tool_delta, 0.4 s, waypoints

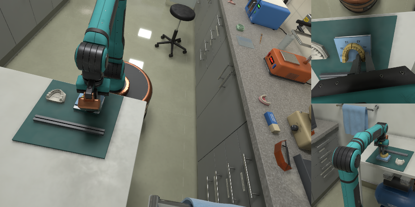R -110 619 447, 0 100 0, 100 0 4, 14. Camera 673, 18 78 60, 98 -22 0

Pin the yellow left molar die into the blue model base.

R500500491500500499515
